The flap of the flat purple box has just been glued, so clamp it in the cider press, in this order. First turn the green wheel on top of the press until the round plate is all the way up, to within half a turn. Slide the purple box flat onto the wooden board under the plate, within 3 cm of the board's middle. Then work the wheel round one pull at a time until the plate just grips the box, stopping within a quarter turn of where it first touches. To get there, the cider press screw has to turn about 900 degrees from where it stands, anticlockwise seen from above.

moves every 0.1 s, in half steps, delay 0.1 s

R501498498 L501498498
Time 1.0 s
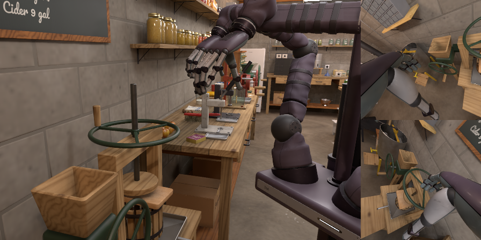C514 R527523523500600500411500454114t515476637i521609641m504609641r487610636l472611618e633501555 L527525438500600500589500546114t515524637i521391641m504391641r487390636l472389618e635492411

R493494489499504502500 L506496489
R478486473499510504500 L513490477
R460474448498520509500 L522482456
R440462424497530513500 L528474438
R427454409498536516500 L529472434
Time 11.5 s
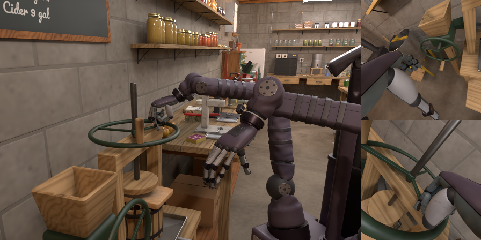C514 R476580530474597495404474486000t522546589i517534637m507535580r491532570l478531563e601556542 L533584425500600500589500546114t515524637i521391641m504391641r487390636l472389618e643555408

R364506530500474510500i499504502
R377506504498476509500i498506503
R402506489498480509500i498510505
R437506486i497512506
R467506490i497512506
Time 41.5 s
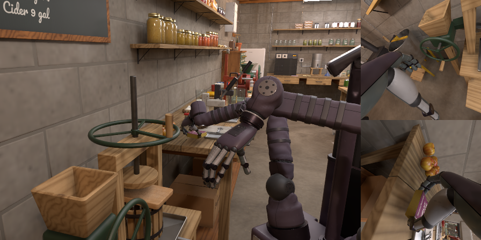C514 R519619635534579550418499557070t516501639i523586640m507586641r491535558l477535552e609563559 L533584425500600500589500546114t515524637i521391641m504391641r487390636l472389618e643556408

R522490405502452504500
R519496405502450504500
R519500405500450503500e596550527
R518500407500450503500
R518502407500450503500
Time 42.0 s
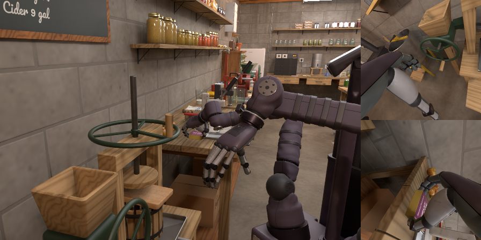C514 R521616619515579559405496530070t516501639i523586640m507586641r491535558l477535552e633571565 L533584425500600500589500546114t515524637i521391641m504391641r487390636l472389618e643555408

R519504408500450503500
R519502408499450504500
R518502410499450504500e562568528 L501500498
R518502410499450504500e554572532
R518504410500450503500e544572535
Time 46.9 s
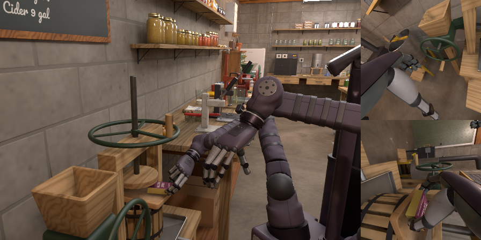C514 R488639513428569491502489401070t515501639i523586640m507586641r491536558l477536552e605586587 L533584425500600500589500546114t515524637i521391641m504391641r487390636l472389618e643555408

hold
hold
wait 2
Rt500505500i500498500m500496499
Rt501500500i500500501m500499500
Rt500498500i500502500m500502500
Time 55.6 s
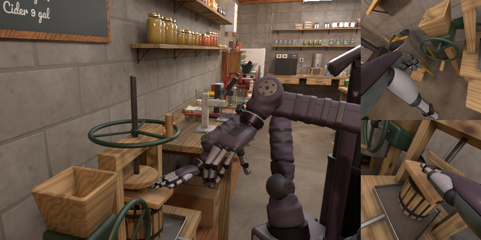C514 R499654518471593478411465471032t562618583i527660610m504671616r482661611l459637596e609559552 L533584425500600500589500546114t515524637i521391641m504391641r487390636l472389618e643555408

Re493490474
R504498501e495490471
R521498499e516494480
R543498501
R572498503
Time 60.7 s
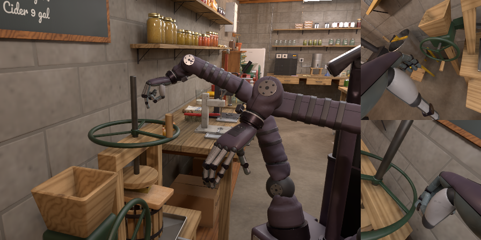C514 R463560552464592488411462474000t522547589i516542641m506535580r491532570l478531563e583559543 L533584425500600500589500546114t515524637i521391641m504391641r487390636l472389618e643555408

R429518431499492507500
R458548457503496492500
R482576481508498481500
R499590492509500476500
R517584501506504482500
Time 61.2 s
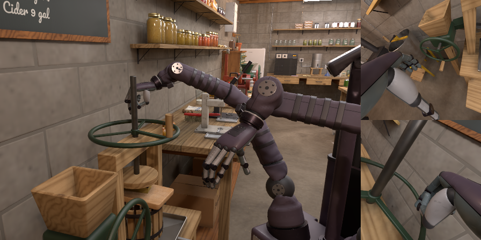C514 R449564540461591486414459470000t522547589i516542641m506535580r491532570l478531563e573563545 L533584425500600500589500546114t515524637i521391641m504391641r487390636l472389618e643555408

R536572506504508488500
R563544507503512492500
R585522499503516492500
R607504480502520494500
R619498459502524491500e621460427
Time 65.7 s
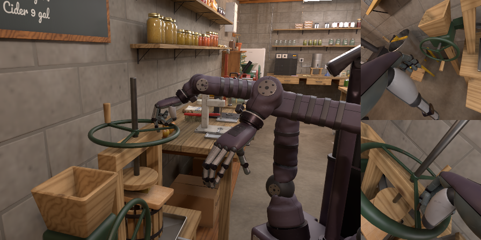C514 R480580523475597498404475493000t522547589i515546642m506535580r491532570l478531563e608552519 L533584425500600500589500546114t515524637i521391641m504391641r487390636l472389618e643555408

R476498359500526500500i501493497
R450498366500524503500i501493497
R423498381499524504500e424524396
R401500399499524507500i500499500
R383502425501524508500
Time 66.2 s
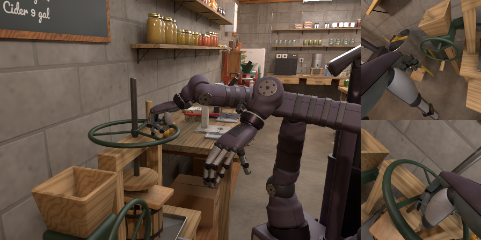C514 R475579497474597503404474511000t522547589i517537638m506535580r491532570l478531563e604554497 L533584425500600500589500546114t515524637i521391641m504391641r487390636l472389618e643555408

R370504451501524508500
R375504480500524510500
R392506501500520510500i499508504
R423504510499514507500i498510504
R456502511i498511504
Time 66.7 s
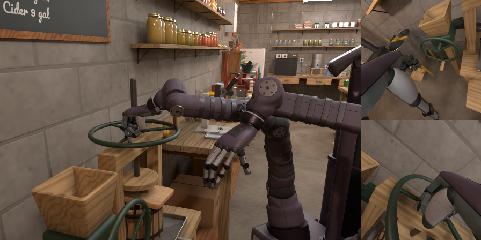C514 R451580488470595509409469527000t522547589i517534637m506535580r491532570l478531563e580563483 L533584424500600500589500546114t515524637i521391641m504391641r487390636l472389618e643555408

Ri499507503
Ri498508503
Ri498508503
Ri498509504
R502496501i498510504
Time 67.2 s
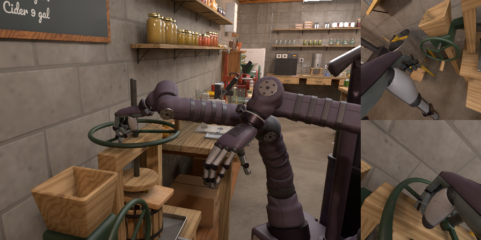C514 R446580489469594510410467530000t522547589i516540640m506535580r491532570l478531563e574566482 L533584425500600500589500546114t515524637i521391641m504391641r487390636l472389618e643555408

R515482497500498500500
R533460493500494497500
R549426493498490496500
R562400496498488496500i500498499
R580396505498484493500i501496498
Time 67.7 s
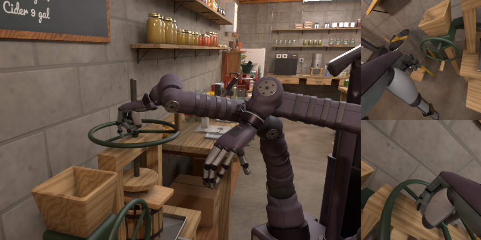C514 R451573488470595509409469527000t522547589i514548643m506535580r491532570l478531563e577564484 L533584425500600500589500546114t515524637i521391641m504391641r487390636l472389618e643555408

R598404519498482493500i501496498
R606414540499480492500i501497499
R604426559499476492500
R594440584499474492500
R581456604499474494500
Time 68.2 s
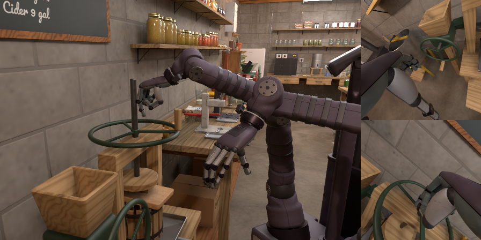C514 R468556492473596504405472516000t522547589i516543641m506535580r491532570l478531563e588557496 L533584425500600500589500546114t515524637i521391641m504391641r487390636l472389618e643555408

R558474620499472494500
R534490631500472497500
R502502636501470498500
R473510634500472500500
R444520622500472503500
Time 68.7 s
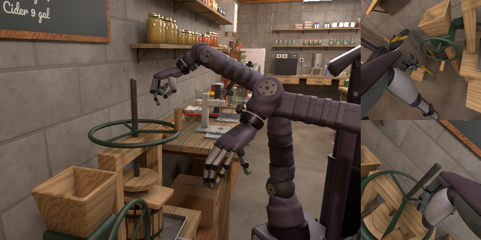C514 R479550519475597498403475494000t522547589i516543641m506535580r491532570l478531563e596553519 L533584425500600500589500546114t515524637i521391641m504391641r487390636l472389618e643555408

R423530607499472504500
R404540582497472513500
R393546561494474521500
R386550532493474528500e431556593
R381552505491474531500
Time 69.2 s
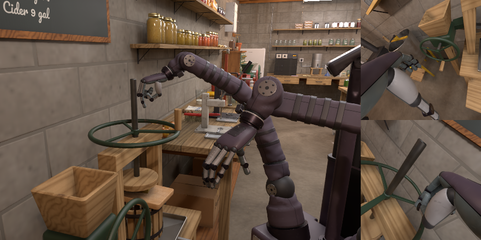C514 R461558538469595491408468476000t522547589i516543641m506535580r491532570l478531563e581560544 L533584425500600500589500546114t515524637i521391641m504391641r487390636l472389618e643555408

R385554478490476528500
R394558457491478524500
R420570452497482510500
R450582463504488495500
R486574489508498483500
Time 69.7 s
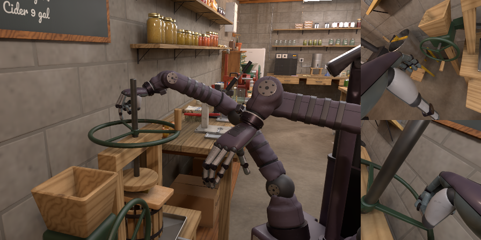C514 R438570533458589481419454464000t522547589i516543641m506535580r491532570l478531563e566572556 L533584425500600500589500546114t515524637i521391641m504391641r487390636l472389618e643556408

R516556515509506479500
R548530536508512481500
R575510544507516485500
R594500539506518489500
R604500526506520489500
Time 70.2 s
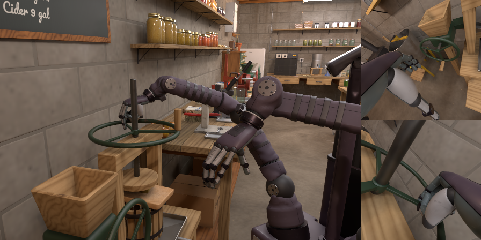C514 R445580537468594487412466466000t522547589i515552644m506535580r491532570l478531563e569570556 L533584425500600500589500546114t515524637i521391641m504391641r487390636l472389618e643556408

R612502510504522488500i500491497e606414357
R616500485503522490500i501490496e598428330
R620494465502524491500i501491496e599448333
R622490436501524493500i504478492e604466343
R623484403499524494500i506462489e602482349
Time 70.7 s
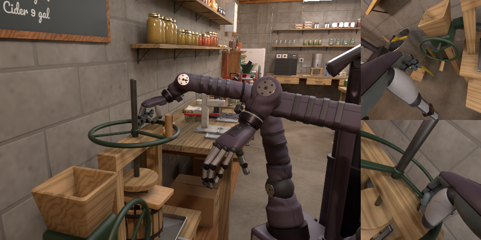C514 R465581538473596495406473481000t522547589i511570647m506535580r491532570l478531563e590555530 L532584425501600500589500546114t515524637i521391641m504391641r487390636l472389618e643556408

R603490383501524496500i505470490e589498356
R569492374500524497500i503484493e567512364 L501500498
R536498368500526497500i502492496
R506498360500526497500i501493497
R478498357500526500500 L503498500
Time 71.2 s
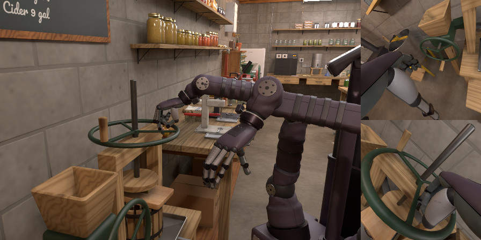C514 R482580515475597499403475499000t522547589i518535637m506535580r491532570l478531563e607554500 L533584425500600500589500546114t515524637i521391641m504391641r487390636l472389618e643555408

R455498367500524503500i500499499 L504498498
R445500393500520503500i500502500
R447502422500514503500i499503501
R464502456499508502500i499504502
R480500477499504502500i499504502
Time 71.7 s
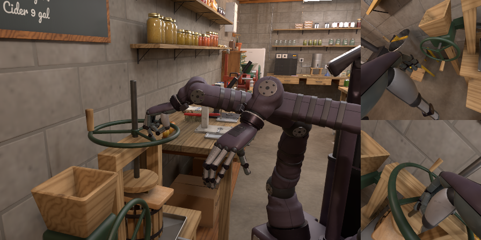C514 R474580494474597504404474513000t522547589i518532635m506535580r491532570l478531563e600561480 L533584425500600500589500546114t515524637i521391641m504391641r487390636l472389618e643555408

R493500489i499506503
Ri498507503
Ri499505503
Ri498506503
Ri498508504
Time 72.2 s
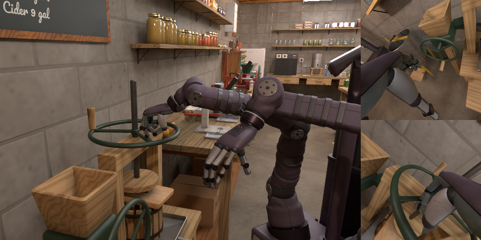C514 R472580492474596504405473515000t522547589i517535637m506535580r491532570l478531563e597562478 L533584425500600500589500546114t515524637i521391641m504391641r487390636l472389618e643555408

R495500496i498509504
R483500489500502500500i497510505
R476500486500504500500i497511505
R479500488i497511505
Ri497511504
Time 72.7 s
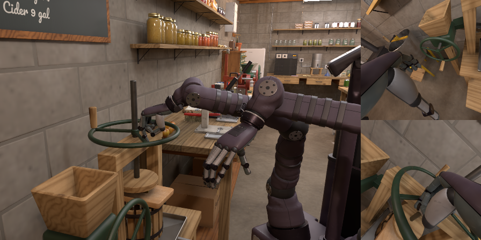C514 R469580490473596504405473516000t522547589i516539640m506535580r491532570l478531563e595563477 L533584425500600500589500546114t515524637i521391641m504391641r487390636l472389618e643555408

hold
Ri497511503
hold
Ri497511503
hold
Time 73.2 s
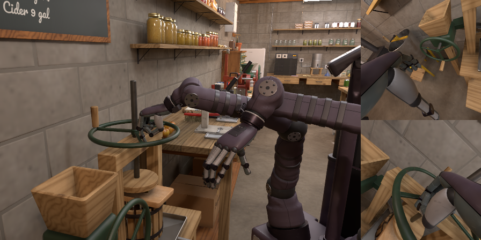C514 R469580489473596504405473517000t522547589i515542641m506535580r491532570l478531563e594563476 L533584425500600500589500546114t515524637i521391641m504391641r487390636l472389618e643555408

hold
R484500498500502503500e483510489
R473500492500504503500
R473500492i498508503
hold
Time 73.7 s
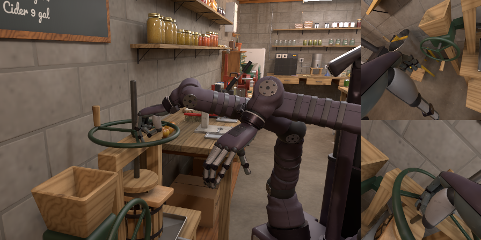C514 R467580489473596505406472517000t522547589i515543641m506535580r491532570l478531563e593564475 L534584425500600500589500546114t515524637i521391641m504391641r487390636l472389618e643556408

Ri498507502
hold
hold
R487500497500502500500i498506502
R478500495500504500500
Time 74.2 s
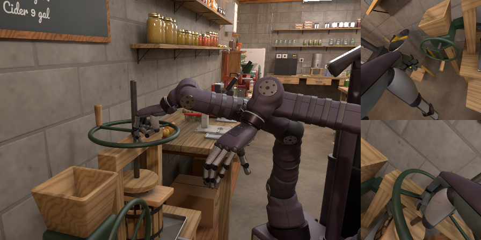C514 R465580488472596505406472518000t522547589i515544641m506535580r491532570l478531563e591565474 L533584425500600500589500546114t515524637i521391641m504391641r487390636l472389618e643556408

hold
R487500497i498506502
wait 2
Ri498505502
hold
R491500498500500500500i499505501
R482500496499502502500
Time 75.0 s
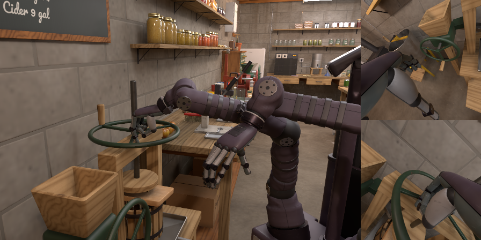C514 R462580488472596506406472521000t522547589i515543641m506535580r491532570l478531563e588566473 L533584425500600500589500546114t515524637i521391641m504391641r487390636l472389618e643556408

R478500495499504502500
hold
hold
Ri498507503
R497500498500498500500
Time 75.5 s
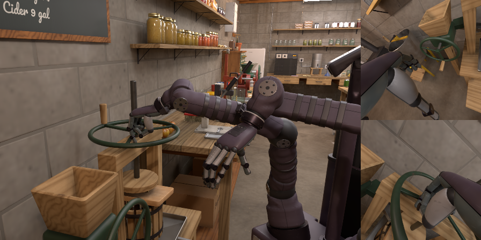C514 R460580487471596506407471523000t522547589i516541640m506535580r491532570l478531563e585567473 L533584425500600500589500546114t515524637i521391641m504391641r487390636l472389618e643556408

Ri498508503
Ri498508503
R491500498500500500500i498509503
R484500498
R484500498500502500500i498509504
hold
Ri498510504
hold
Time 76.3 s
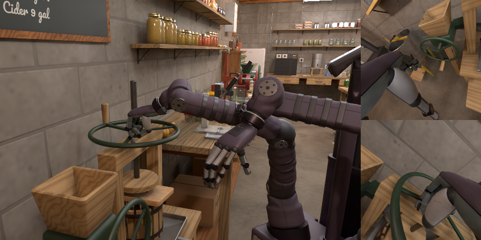C514 R458580487471596507407471524000t522547589i516541640m506535580r491532570l478531563e583568472 L533584425500600500589500546114t515524637i521391641m504391641r487390636l472389618e643556408

Ri497511503
hold
Ri497512504e503492510
Re507480526
Ri497512504e514470544
Ri497512503e514466557
Re514466562
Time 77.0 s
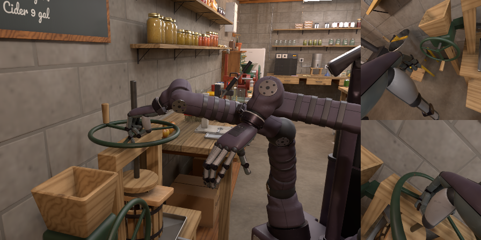C514 R458580487471596507407471524000t522547589i516542641m506535580r491532570l478531563e584566475 L533584425500600500589500546114t515524637i521391641m504391641r487390636l472389618e643555408

Re509468566
Re507470569
Ri497512504e504472572
Re500474574
Ri497512504e496478576
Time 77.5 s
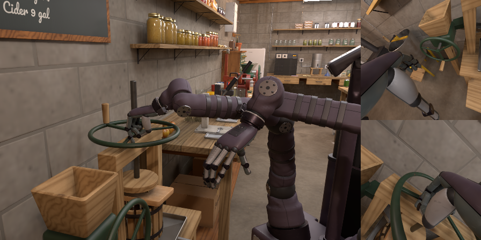C514 R458580487471596507407471524000t522547589i516542640m506535580r491532570l478531563e587559488 L534584425500600500589500546114t515524637i521391641m504391641r487390636l472389618e643555408

Re492482578
R509488502500496500500e499484573
R523472503498494499500e509486563
R532438502498492499500
R534404499i498506502
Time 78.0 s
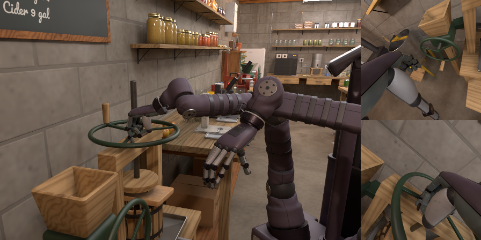C514 R459579487472596507407471522000t522547589i514549643m506535580r491532570l478531563e588555502 L533584425500600500589500546114t515524637i521391641m504391641r487390636l472389618e643555408

R550396486498494499500i500498499
R572412470500494497500i501496499
R597438454500494497500i501495498e547490524
R617456445500492497500i501495498
R627470440500492497500i501495498
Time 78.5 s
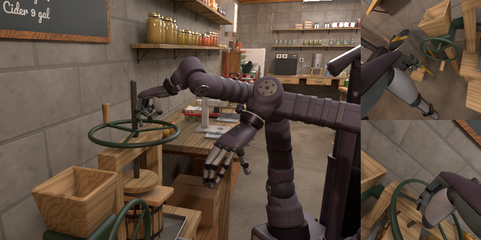C514 R471562483472596505406472518000t522547589i515549643m506535580r491532570l478531563e591554506 L533584425500600500589500546114t515524637i521391641m504391641r487390636l472389618e643555408

R631476438500492497500
R632478436500492497500i500497499
R631478438500492497500
R616480447
R595484458501496498500e538500513
